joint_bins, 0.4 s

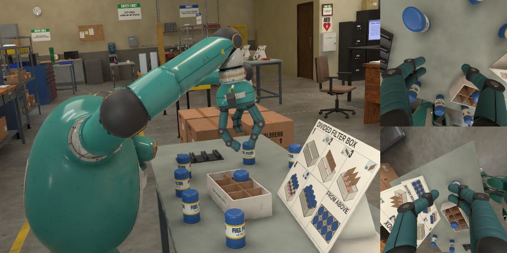R joints 105 101 -65 107 109 -106 -127, 380 -406 320, 11 -6 -99, -93 33 -13, 17, tips 0 -18 145, 12 16 146, -12 16 146. L joints 103 52 -79 64 -78 93 -29, 586 227 181, 0 -1 -100, 45 -89 1, 70, tips 0 44 145, 12 -43 147, -12 -43 146. Torso joints 475. Base. Camera 120 -1267 576, 15 96 -23, 98 -17 -7

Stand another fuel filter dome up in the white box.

128 128 128 128 128 128 128 35 128 128 128 128 128 128 128 128 128 115 123 126 72 122 123 73 143 128 128 128 128 128 128 128 128 128 128 128 128 128
